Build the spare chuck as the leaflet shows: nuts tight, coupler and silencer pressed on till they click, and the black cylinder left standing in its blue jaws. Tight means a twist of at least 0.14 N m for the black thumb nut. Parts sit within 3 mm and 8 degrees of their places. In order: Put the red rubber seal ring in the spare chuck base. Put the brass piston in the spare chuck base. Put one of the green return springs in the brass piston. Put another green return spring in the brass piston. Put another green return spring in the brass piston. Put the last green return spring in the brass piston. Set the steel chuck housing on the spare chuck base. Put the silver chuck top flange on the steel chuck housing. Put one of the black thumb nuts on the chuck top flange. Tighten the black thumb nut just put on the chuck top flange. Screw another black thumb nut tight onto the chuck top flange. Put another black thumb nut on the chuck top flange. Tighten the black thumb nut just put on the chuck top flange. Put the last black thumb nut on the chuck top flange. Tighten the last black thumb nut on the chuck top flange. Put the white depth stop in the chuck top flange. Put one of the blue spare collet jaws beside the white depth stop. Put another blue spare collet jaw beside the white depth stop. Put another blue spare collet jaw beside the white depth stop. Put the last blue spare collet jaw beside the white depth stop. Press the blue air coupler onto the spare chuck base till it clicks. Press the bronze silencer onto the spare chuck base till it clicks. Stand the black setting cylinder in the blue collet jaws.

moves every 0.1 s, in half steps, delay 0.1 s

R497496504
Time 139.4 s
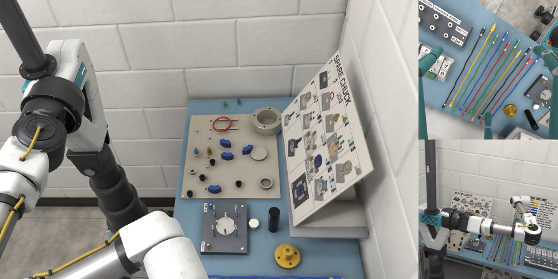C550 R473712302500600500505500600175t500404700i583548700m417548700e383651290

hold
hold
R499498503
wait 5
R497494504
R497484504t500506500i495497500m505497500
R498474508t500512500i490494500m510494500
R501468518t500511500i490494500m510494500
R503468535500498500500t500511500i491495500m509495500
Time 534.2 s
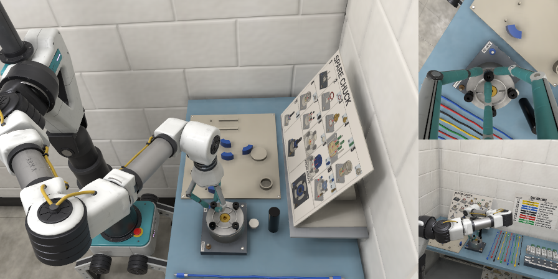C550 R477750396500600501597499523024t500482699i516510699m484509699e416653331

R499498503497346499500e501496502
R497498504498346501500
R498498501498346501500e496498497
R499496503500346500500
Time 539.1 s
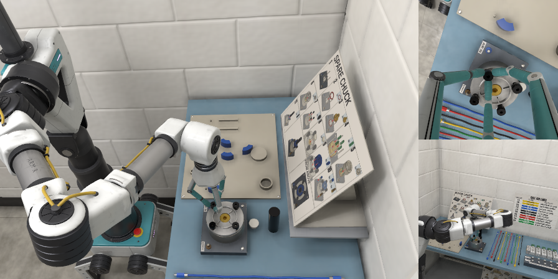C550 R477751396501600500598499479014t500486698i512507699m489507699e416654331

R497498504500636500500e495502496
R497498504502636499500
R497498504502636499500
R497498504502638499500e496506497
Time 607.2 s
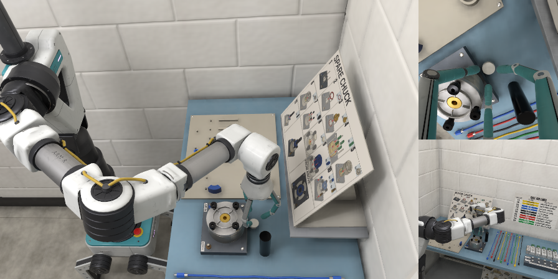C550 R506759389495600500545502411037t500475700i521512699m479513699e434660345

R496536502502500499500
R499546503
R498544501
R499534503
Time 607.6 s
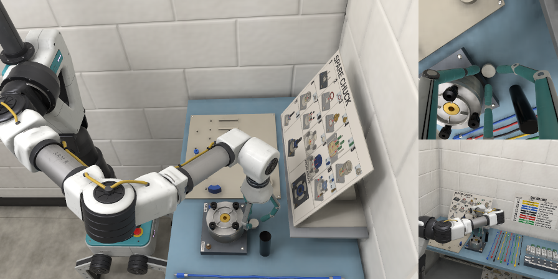C550 R506764390495600500545503411037t500475700i521512699m479513699e434663345

R496520502
hold
R496500502500500500500
hold
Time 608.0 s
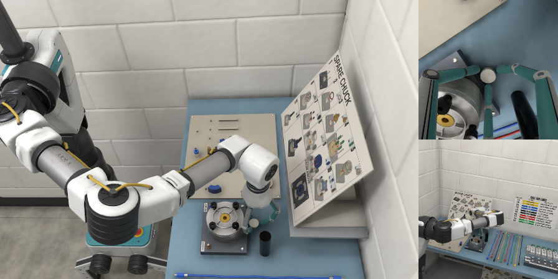C550 R506769390495600500546503411037t500475700i521512699m479513699e434666345

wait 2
Rt500505500i496498500m504497500
hold
Rt500505500i496497500m504497500
Rt500505500i496497500m504498500
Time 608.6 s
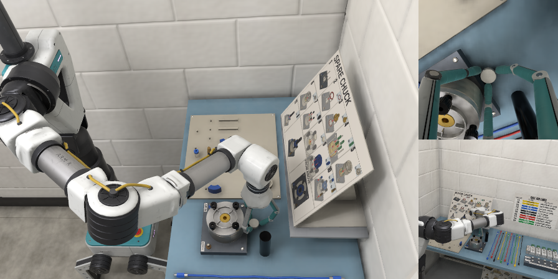C550 R506769390495600501546503411029t500479700i518511699m482510699e434666345

Rt500501500i499500500m501500500
Rt500504498i494497498m506496498
Rt500508497i489494496m511493496
hold
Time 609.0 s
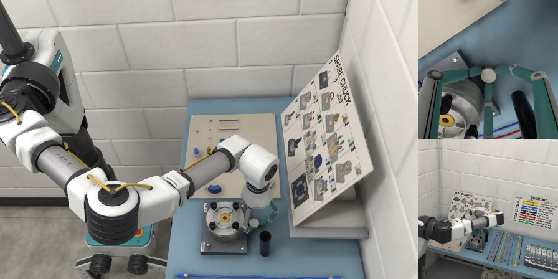C550 R506769390495600501546503411027t500481700i517510700m483510700e434666345

R498488501
R498472501
R496446502
R492420502e490462490
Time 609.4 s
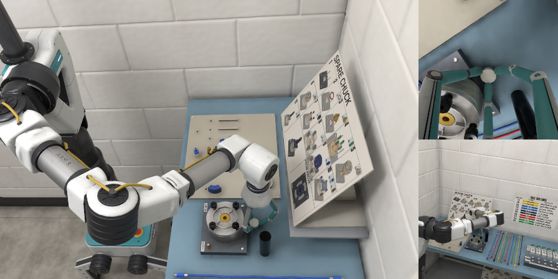C550 R506767389495600501546503411025t500481699i516510699m483510699e434665345

R486398503
R477386499
R461394499
R439418497
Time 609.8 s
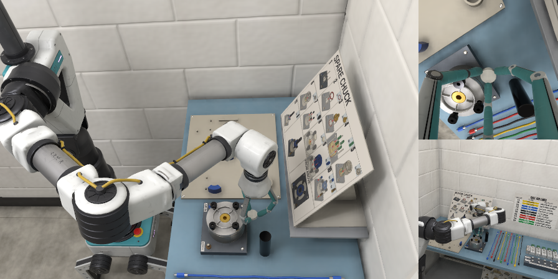C550 R504753389495600501546503411025t500481699i516510699m483510699e431658342

R420450496
R410476494e444490455
R419492494
R439506497
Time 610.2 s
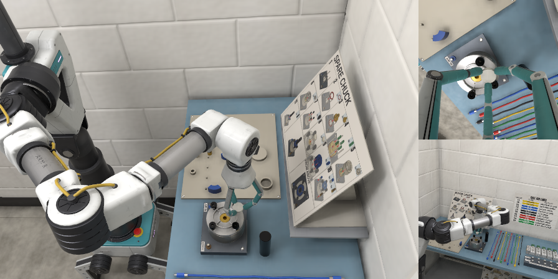C550 R493742388496600501546502411025t500481699i516510699m483510699e422654335

R461516499
R479528503
R489528501
hold
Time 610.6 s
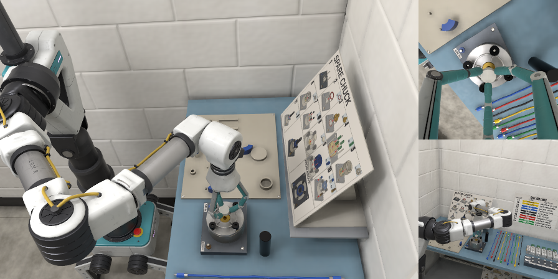C550 R485744388495600501546503411025t500481699i516510699m483510699e417655331

hold
hold
hold
R499498503500498500500
R499502503502496499500
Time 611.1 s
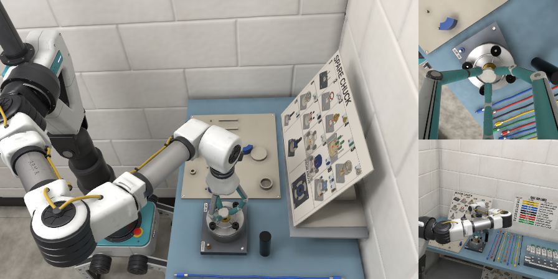C550 R485747387495600501546503411025t500481699i516510699m483510699e417656331

R501504502502494499500
R501508502502496499500
R499508503
R497510504
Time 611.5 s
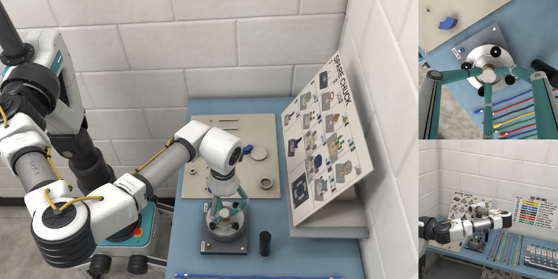C550 R485748387495600501548504412025t500481699i516510699m483510699e417656331

R497510504
R496510502
R498510501
R498510501
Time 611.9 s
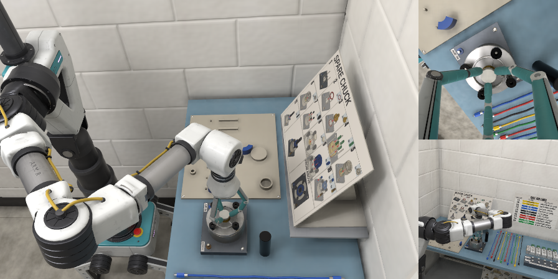C550 R485750388495600502548504412025t500481699i516510699m483510699e418657331

R498508501
hold
hold
hold
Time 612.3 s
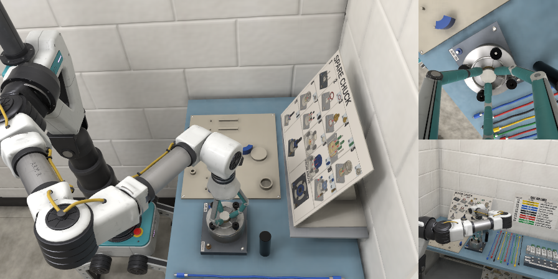C550 R485752387495600502548504412025t500481699i516510699m483510699e418658331

hold
Rt500503499i495497498m506496498
Rt500499500i500500501m500500501
Ri501500500m499501500
Rt500499500i501501500m499501500
Rt500498500i502501499m498501499
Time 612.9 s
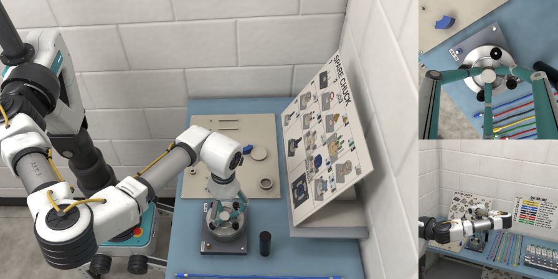C550 R485752387495600502548504412028t500480699i517511700m482510700e418658331

Rt500498500
Rt500498500i502501500
hold
Rt500499500
hold
R497488504
R498474508
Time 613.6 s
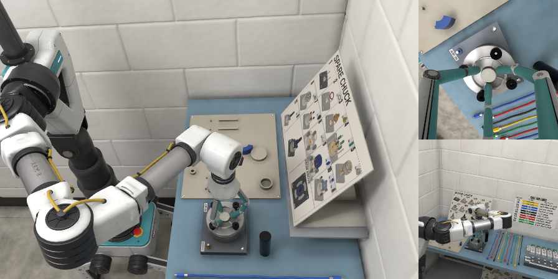C550 R485752387495600502548504412034t500477699i520512699m480512699e418658331

R493464517500494500500
R490462533502484499500
R487472543502468499500e509484509
R485486552501452497500
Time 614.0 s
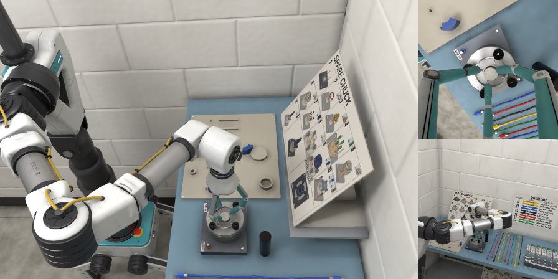C550 R484748390495600502551504414034t500477699i520512699m480512699e418657331

R483498553501438497500
R485504552501430497500
R486504549503428496500
R487506543503426496500
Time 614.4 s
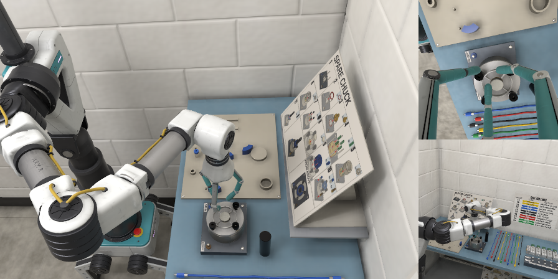C550 R482746398496600501575503434034t500477699i520512699m480511699e421655334

R487506543503426496500e512502509
R486506542501426497500e517500514
R487506543501428497500e517500514
R487506543501428497500e517502514
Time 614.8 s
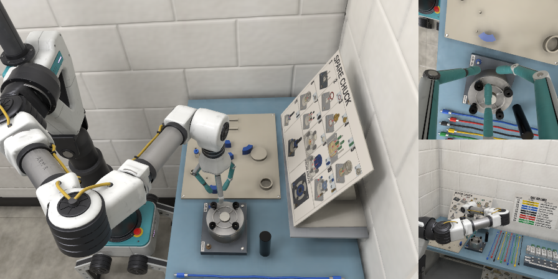C550 R480748405498600501596502472034t500477699i520512699m480511699e424656336

R485508544501428497500
R486508546499426498500
R485512547499430498500
R486518549499436498500
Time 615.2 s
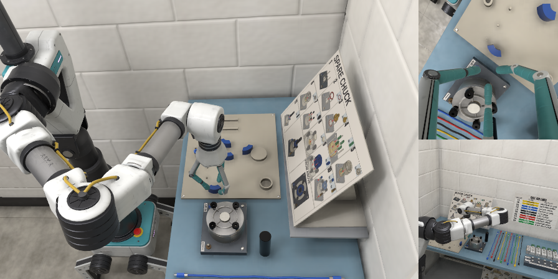C550 R479749412499600501599501514034t500477699i520512699m480511699e427656339

R486526542499450498500
R489530531500468500500
R493528517
hold
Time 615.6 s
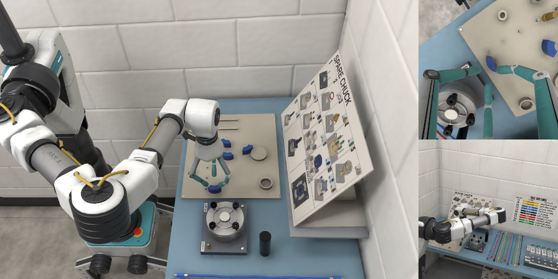C550 R477753419500600500589500545034t500477699i520512699m480511699e432658343

R497506504
hold
hold
hold
R499508503
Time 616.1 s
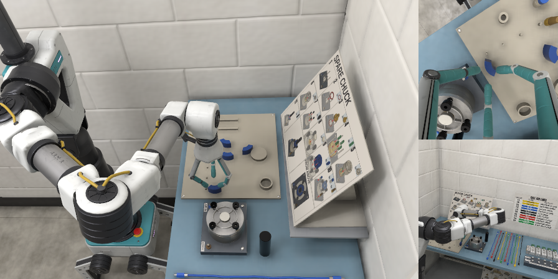C550 R476756420499600500588501547034t500477699i520512699m480511699e432660343

R497520504t500504499i495496498m506497498e499508498
R497536504501500497500t500501500i500499500m501500500e499512498
R499544503t500503499i496498499m504498499e500520500
R499544503t500498501i502502501m497501501
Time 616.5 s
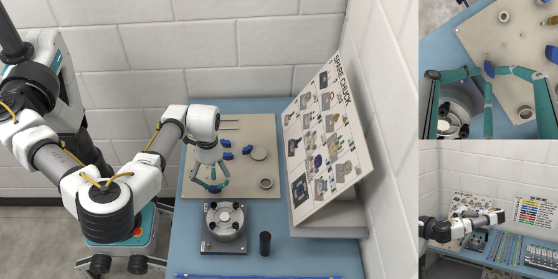C550 R476760420500600500588500547029t500479699i518510699m483510699e433661344

R499534503m498501501
R496520502
R496508502
hold
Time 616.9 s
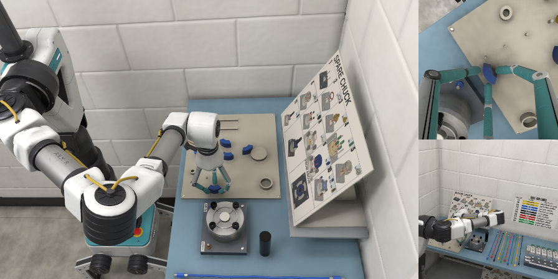C550 R477766420500600500588499547032t500477700i519511699m481511700e433664344

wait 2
Rt500505500i496498500m504497500
hold
Rt500505500i496497500m505498500
Rt500505500i496497500m505498500
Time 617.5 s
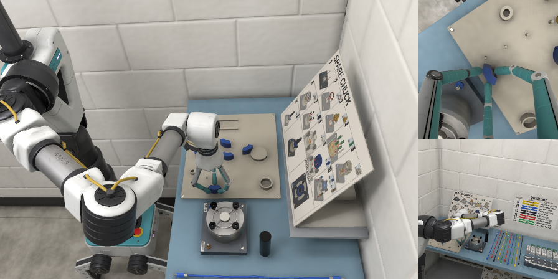C550 R476766420501600500588499547027t500480700i517510699m483509700e433664344

Rt500505500m505498500
Rt500506500i496498500m504497500
Rt500503498i495497498m504497498
Rt500506497i490494496m509495496
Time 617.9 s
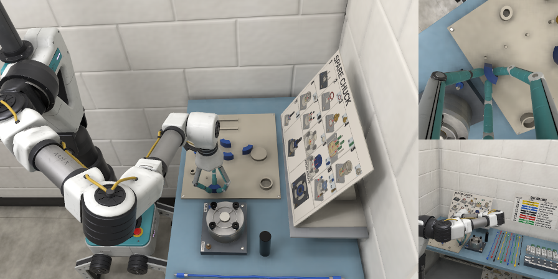C550 R476766420501600500588499547017t500486700i514508700m488507700e433664344

R498490501t500507497i488492495m510495496
R498474501i489493496m510497497
R499448498
R500420496i490493496m510498497
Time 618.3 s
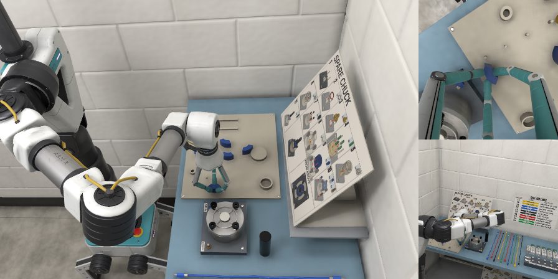C550 R476765420501600500588499547015t500487699i513508699m489505699e433664344

R501400486
R504388475e468444474
R506396453e459448467
R513414427498502501500
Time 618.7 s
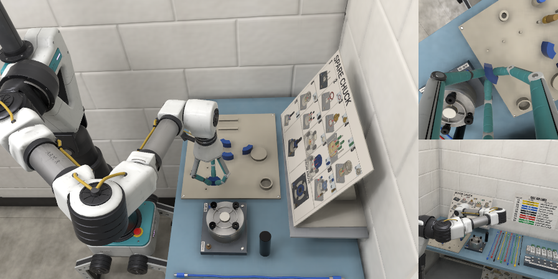C550 R477750418501600501588499547015t500487699i514508699m489506699e430657341

R519438401
R522466381
R523484376
R523494383t500506498m509499497
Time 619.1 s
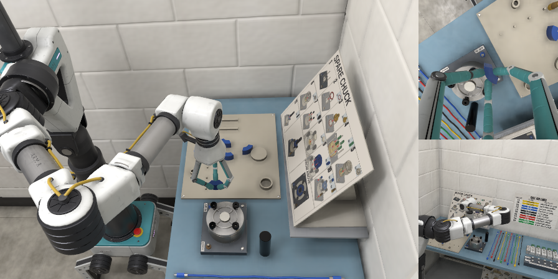C550 R480738403501600500589499546015t500487699i514508699m489506699e420652333

R520500403
R514506426e469508481
R508516452e480504488
R504526475
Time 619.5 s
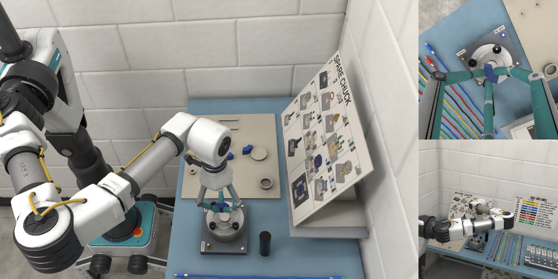C550 R484738384500600501589499546015t500488699i514508699m490507699e412654328

R501526490
hold
hold
hold
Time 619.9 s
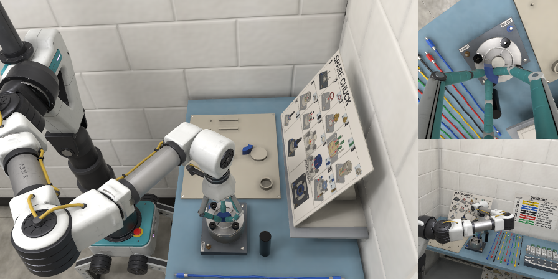C550 R485742381500600500589499546015t500488699i514508699m490507699e411655327

Rt501505498i488494495
hold
R496498502502502499500
R497500499507508501500
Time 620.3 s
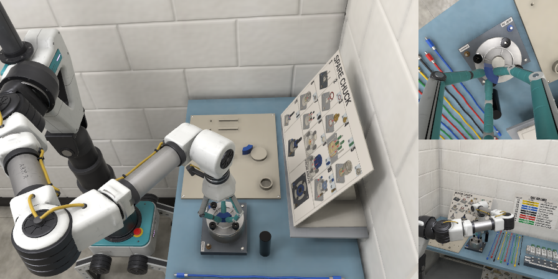C550 R485743381501600500589499546015t500488698i514508699m490507699e411655327

R495500496513514500500t501504499
R497504495512514500500
R496508497
R496510502503504501500
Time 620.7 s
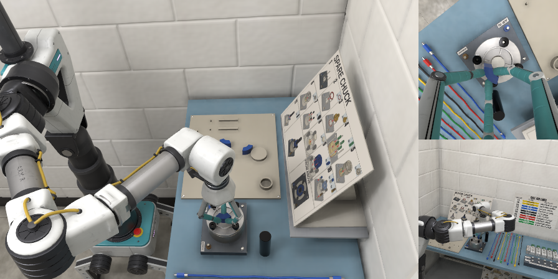C550 R484744380501600506592497540015t500487698i514508699m490507699e408656326

R497512504
R499510503
R498510501
R498510501
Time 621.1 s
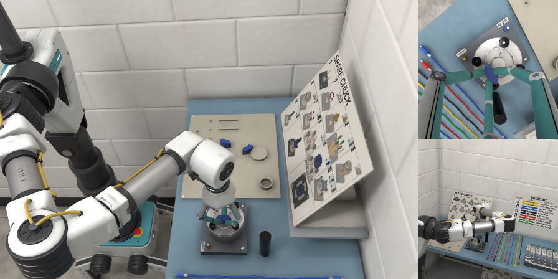C550 R484746380500600507592497539015t500487698i514508699m490507699e408657326

R497512504
R497512504
R497512504
R498510501
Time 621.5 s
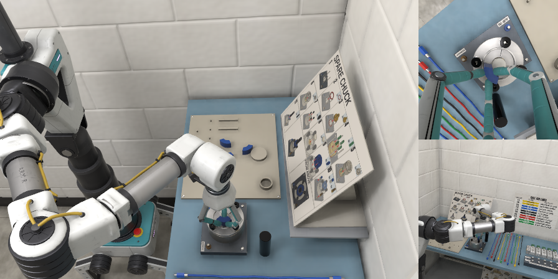C550 R484748380500600507592497539015t500487698i514508699m490507699e409658326

R498510501
hold
R497502504
hold
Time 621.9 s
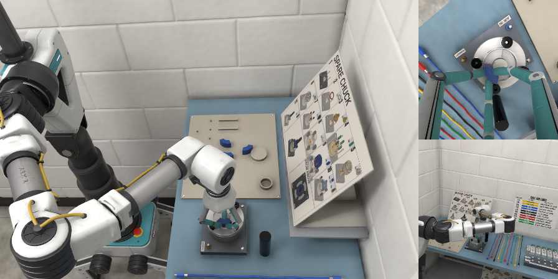C550 R484750380500600507592497539015t500487698i514508699m490507699e409659326

hold
Rt500502500i494497498m504499499
Rt500499500i500500501m501500500
Ri501500500m499501500
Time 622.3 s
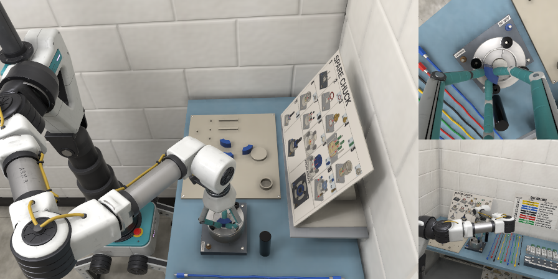C550 R484750380500600507592497539016t500487699i515508699m489507699e409659326

Rt500498500i501501500m499501500
Rt500498500i501501499m498501500
Rt500497500i502501500m498502500
Rt500493500i504502500m494503500
